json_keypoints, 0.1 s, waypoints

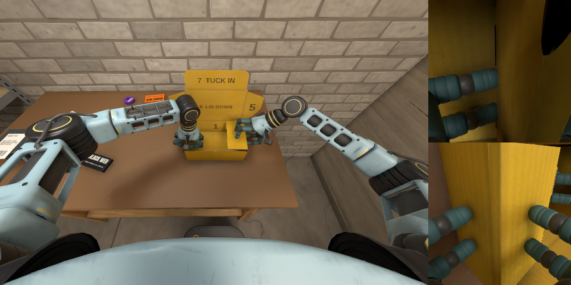R 474 -107 931, 1 67 -74, 1 74 67, 47, tips 18 -32 115, 19 32 116, -19 32 115, -19 -32 116. L 480 109 865, 1 11 -99, 1 99 11, 3, tips 19 13 106, 19 -7 105, -19 -7 105, -19 13 106. Base. Head 0 55. Camera 125 -1 1401, 57 0 -82, 0 -100 0
{"right": {"points": [473.4, -188.1, 1019.5, 474.1, -132.2, 908.1, 474.7, -82.4, 953.5], "thumb": [18.4, -31.6, 115.2], "index": [18.6, 32.1, 115.6], "middle": [-18.6, 31.9, 115.4], "ring": [-18.6, -32.1, 115.6]}, "left": {"points": [479.1, 95.5, 984.2, 480.1, 120.6, 866.3, 479.8, 97.6, 863.7], "thumb": [18.6, 12.7, 106.1], "index": [18.6, -6.6, 105.1], "middle": [-18.6, -6.7, 105.2], "ring": [-18.6, 12.7, 105.8]}, "base": [0.0, 0.0, 0.000], "head": [-0.002, 0.963]}

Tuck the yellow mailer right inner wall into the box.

{"right": {"points": [474.4, -157.7, 1026.3, 473.8, -134.6, 903.8, 474.8, -74.3, 933.6], "thumb": [18.4, -31.9, 115.2], "index": [18.6, 33.6, 116.2], "middle": [-18.6, 32.2, 115.2], "ring": [-18.6, -32.4, 115.6]}, "left": {"points": [479.3, 95.3, 982.7, 479.9, 118.0, 864.4, 479.6, 98.1, 862.3], "thumb": [18.6, 3.9, 98.5], "index": [18.6, 1.5, 100.9], "middle": [-18.6, 1.4, 101.0], "ring": [-18.6, -0.2, 94.4]}, "base": [0.0, -0.1, -0.001], "head": [-0.005, 0.962]}
